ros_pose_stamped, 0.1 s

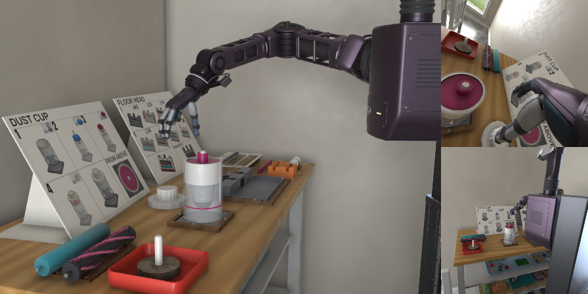R 532 -216 203, 0 0 -100, 84 55 0, 75, tips 12 -5 104, 20 83 106, 5 83 105, -8 34 54, -18 33 49. Base. Camera 451 968 381, -1 -98 -18, -100 1 0
pose: {position: {x: 0.5320, y: -0.2155, z: 0.2031}, orientation: {x: 0.477, y: 0.879, z: 0.002, w: 0.001}}
gripper: {position: 0.0750}
thumb: {thumb_x: 0.0125, thumb_y: -0.0047, thumb_z: 0.1045}
index: {index_x: 0.0199, index_y: 0.0829, index_z: 0.1055}
middle: {middle_x: 0.0053, middle_y: 0.0830, middle_z: 0.1053}
ring: {ring_x: -0.0084, ring_y: 0.0338, ring_z: 0.0536}
little: {little_x: -0.0179, little_y: 0.0328, little_z: 0.0490}
base: {forward: 0.0000, left: 0.0000, turn_left: 0.000}

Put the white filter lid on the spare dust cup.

pose: {position: {x: 0.5514, y: -0.2441, z: 0.1764}, orientation: {x: 0.402, y: 0.916, z: -0.001, w: 0.002}}
gripper: {position: 0.0746}
thumb: {thumb_x: 0.0125, thumb_y: -0.0046, thumb_z: 0.1045}
index: {index_x: 0.0198, index_y: 0.0824, index_z: 0.1054}
middle: {middle_x: 0.0053, middle_y: 0.0832, middle_z: 0.1053}
ring: {ring_x: -0.0084, ring_y: 0.0337, ring_z: 0.0545}
little: {little_x: -0.0179, little_y: 0.0328, little_z: 0.0495}
base: {forward: -0.0001, left: 0.0000, turn_left: 0.000}
